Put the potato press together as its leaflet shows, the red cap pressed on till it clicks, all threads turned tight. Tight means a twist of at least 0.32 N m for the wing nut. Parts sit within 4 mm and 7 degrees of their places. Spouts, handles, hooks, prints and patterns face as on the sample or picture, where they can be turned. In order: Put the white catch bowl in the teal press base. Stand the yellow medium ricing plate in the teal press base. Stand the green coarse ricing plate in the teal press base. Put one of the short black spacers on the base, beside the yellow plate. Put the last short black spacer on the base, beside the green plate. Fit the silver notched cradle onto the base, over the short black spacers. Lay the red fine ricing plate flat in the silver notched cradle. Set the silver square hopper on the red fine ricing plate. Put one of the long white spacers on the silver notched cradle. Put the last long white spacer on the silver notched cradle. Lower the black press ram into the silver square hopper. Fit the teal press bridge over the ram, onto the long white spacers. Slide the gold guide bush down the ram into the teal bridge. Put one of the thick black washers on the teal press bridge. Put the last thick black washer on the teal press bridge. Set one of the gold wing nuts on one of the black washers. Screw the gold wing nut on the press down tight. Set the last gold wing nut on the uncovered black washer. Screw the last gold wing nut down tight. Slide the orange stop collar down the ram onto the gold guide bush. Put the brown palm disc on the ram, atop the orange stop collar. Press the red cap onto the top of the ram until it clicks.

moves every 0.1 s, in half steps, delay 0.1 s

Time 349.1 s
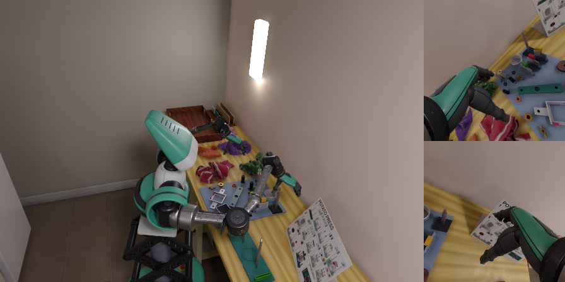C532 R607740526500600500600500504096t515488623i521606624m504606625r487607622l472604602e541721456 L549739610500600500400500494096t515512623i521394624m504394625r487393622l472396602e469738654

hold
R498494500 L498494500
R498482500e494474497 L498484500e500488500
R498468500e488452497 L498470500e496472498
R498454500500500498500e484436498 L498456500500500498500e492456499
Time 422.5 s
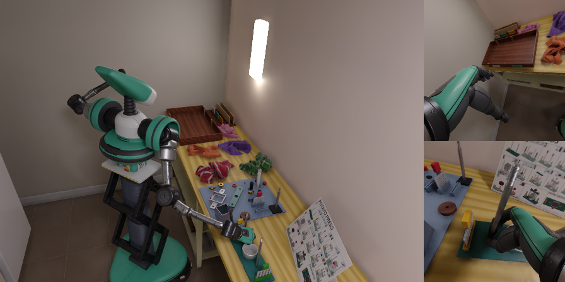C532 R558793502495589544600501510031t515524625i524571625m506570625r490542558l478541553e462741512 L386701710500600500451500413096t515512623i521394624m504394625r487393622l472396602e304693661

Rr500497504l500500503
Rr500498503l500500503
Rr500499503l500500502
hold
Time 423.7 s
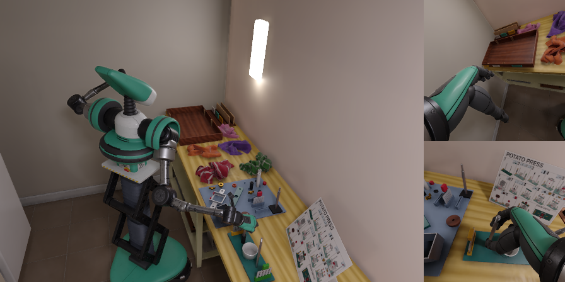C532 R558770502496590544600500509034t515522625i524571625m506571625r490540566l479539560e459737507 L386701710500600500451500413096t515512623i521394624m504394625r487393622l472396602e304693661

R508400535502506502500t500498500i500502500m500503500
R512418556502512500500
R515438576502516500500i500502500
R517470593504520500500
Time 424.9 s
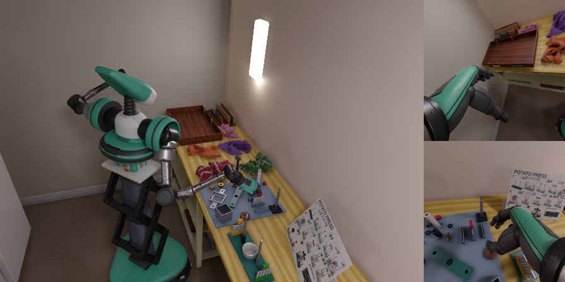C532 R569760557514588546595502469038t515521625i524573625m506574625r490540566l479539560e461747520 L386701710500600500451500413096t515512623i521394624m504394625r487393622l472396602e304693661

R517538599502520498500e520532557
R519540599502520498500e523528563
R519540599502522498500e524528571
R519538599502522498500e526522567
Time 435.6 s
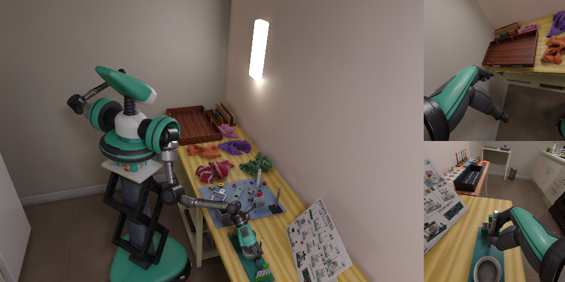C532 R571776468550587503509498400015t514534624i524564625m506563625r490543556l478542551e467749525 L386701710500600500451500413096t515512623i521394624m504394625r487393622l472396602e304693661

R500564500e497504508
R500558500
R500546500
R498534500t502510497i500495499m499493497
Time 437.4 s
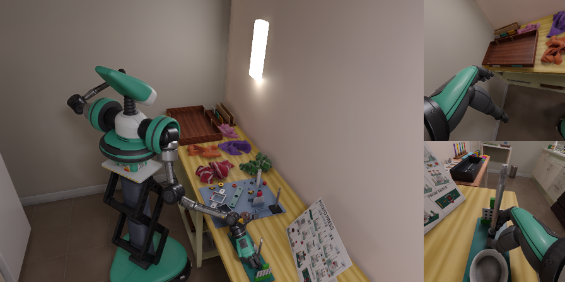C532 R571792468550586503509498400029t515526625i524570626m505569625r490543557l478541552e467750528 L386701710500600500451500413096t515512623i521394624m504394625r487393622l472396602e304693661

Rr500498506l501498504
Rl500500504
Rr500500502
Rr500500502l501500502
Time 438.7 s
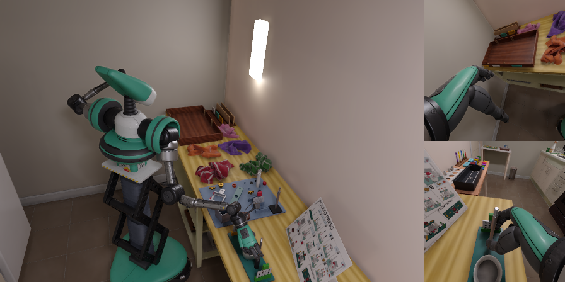C532 R571770468550586503509498400034t515522624i524572626m506571625r490540566l479539559e467748524 L386701710500600500451500413096t515512623i521394624m504394625r487393622l472396602e304693661

R500386514500496502500
R499390524500494504500t500497500i500502500m500503500
R497396540499490506500t500492500i500508500m500508500e517480476
R495408558499486506500t500487500i500513500m500513500e515482478
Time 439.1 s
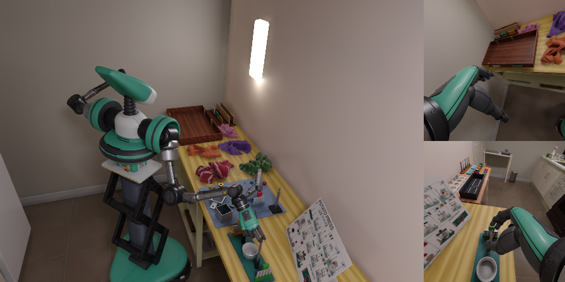C532 R570747473548588504513497401041t515519624i524575626m506575625r490540566l479539559e470744519 L387701710500600500451500413096t515512623i521394624m504394625r487393622l472396602e304693661

R493438582497480510500t500484500i500516500m500516500
R492470600497474512500t500482500i499517500m500517500
R492504606496472514500t500482500i499517500m500517500
R492528606496474514500t500487499i499509500m500512500e479512512
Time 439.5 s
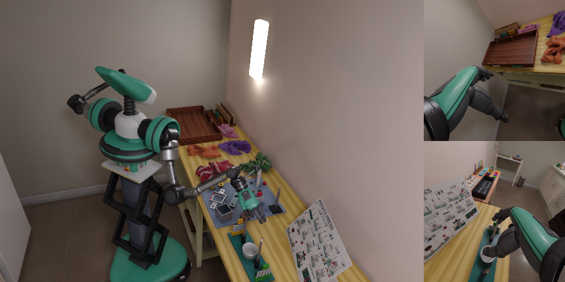C532 R569738490541591508528496404078t515500625i524594626m506593626r490540566l479539559e471744518 L386701710500600500451500413096t515512623i521394624m504394625r487393622l472396602e304693661

R490544606499474512500i500505499e472514513
R486552603499474512500e470514513
R482554601497474512500e470514515
R481554598497476512500e470512513
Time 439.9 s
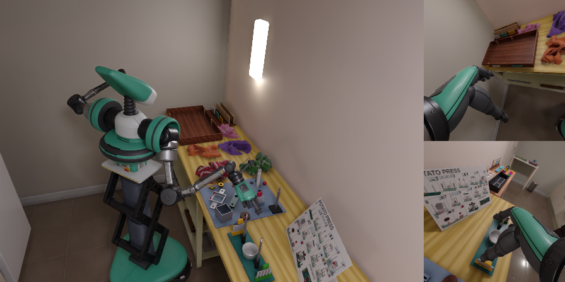C532 R565749515530595513548497412095t515491624i523599626m507602625r490540566l479539559e464747521 L386701710500600500451500413096t515512623i521394624m504394625r487393622l472396602e304693661

R477554598497476512500
R473554598495474511500
R469550595495474509500e471504503
R467550595495474509500e479486473
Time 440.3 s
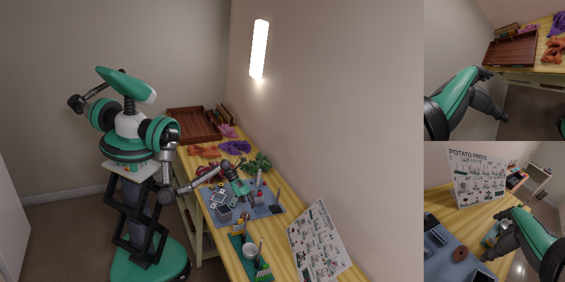C532 R559760536520597513563497422095t515491624i523599626m507602625r490540566l479539559e458749523 L387701710500600500451500413096t515512623i521394624m504394625r487393622l472396602e304693661

R461550594495474509500e492468451
R457552592493476509500e496474463
R453552589493476509500e497492490
R451552589493476509500e498502502
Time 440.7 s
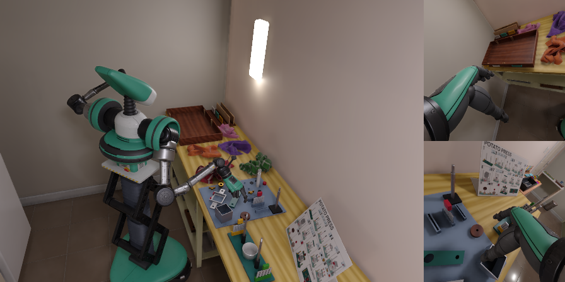C532 R550770553512599510574498433095t515491624i523599626m507602625r490540566l479539559e457745517 L386701709500600500451500413096t515512623i521394624m504394625r487393622l472396602e304693661

R447552589493474509500
R447550589493474509500
R448550585493476507500
R450550581493478507500e501518528
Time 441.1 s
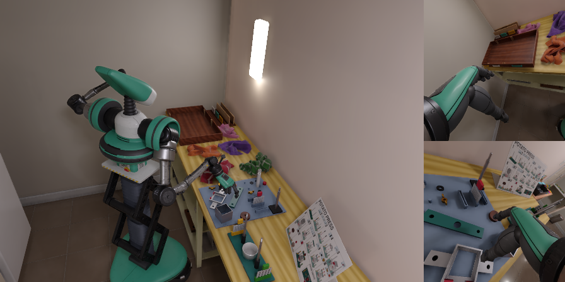C532 R537783574504600505587499450095t515491624i523599626m507602625r490540566l479539559e457746519 L386701710500600500451500413096t515512623i521394624m504394625r487393622l472396602e304693661

R455550573493480507500
R463548560493482507500
R475544539496488504500
R485538522500494502500
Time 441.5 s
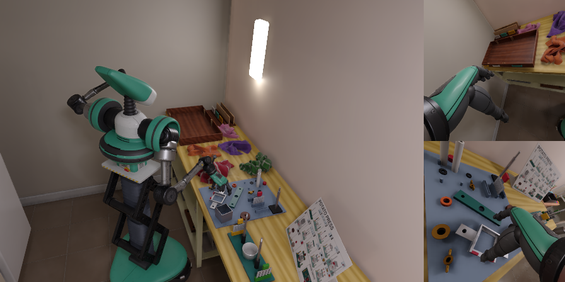C532 R529792586500600500592500461095t515491624i523599626m507602625r490540566l479539559e457749524 L386701710500600500451500413096t515512623i521394624m504394625r487393622l472396602e304693661

R493522509
hold
R500500500
hold
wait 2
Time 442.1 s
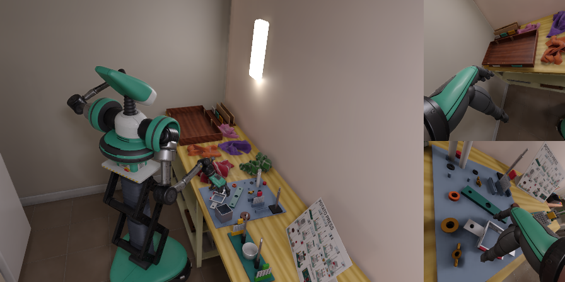C532 R528796588500600501593501462095t515491624i523599626m507602625r490540566l479539559e457750525 L386701710500600500451500413096t515512623i521394624m504394625r487393622l472396602e304693661

R500514496500498500500
R501528494
R500530496
R498524500
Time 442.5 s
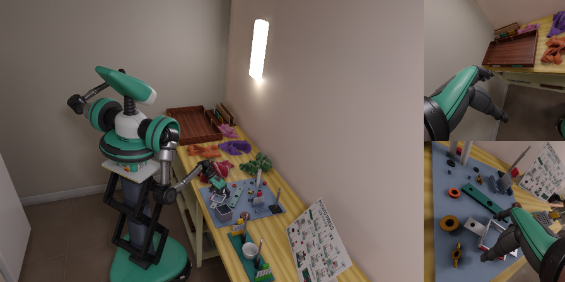C532 R528800587499600500593501463095t515491624i523599626m507602625r490540566l479539559e456750525 L386701710500600500451500413096t515512623i521394624m504394625r487393622l472396602e304693661

R498514500
R500504500
hold
Rt500505501i500502499m500498500
Rt500507501i500500499m500495500
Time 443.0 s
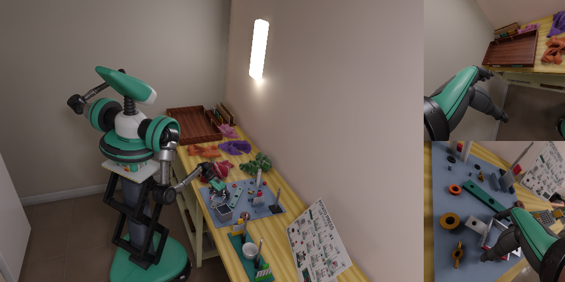C532 R528802587500600501593501463093t515492624i523599626m507602625r490540566l479539559e456750525 L386701710500600500451500413096t515512623i521394624m504394625r487393622l472396602e304693661

Ri501501499
Rt500504500i501506498m500495500
Rt500498500m500495500
Ri500507498m500495500
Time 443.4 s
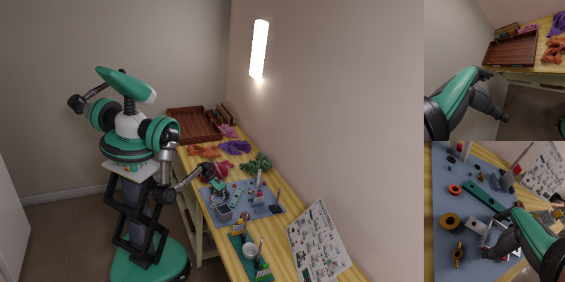C532 R528802587500600501593501463085t515497625i524598627m506596625r490540566l479539559e456750525 L386701710500600500451500413096t515512623i521394624m504394625r487393622l472396602e304693661

Rm500495500
Rm500500499
Rt500510502i500497501m500496500r500500499l500500499
Rt501521502i500491502m500492500r500500497l500500497
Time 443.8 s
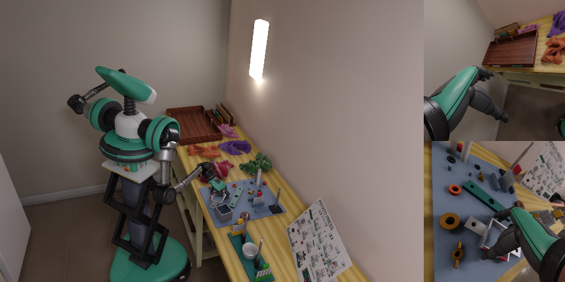C532 R528802587500600501593501463088t515495625i523603625m506593625r490540566l479539559e456750525 L387701710500600500451500413096t515512623i521394624m504394625r487393622l472396602e304693661

Rt501528501i500488503m500488499
Rt500523501m500486499r500500497l501501497
Rt500521500i499492501m500483498r500500497
Rl501501498
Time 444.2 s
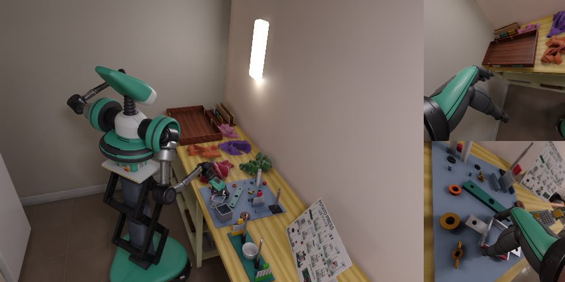C532 R528802587500600501593500463079t516501626i523596627m507594625r490540562l479540556e456750525 L386701710500600500451500413096t515512623i521394624m504394625r487393622l472396602e304693661

Rr500500497l500500498
R500496500t499522500i500495501l500500498
R500472500r500501497l500500498e509496495
R500444500e513496493
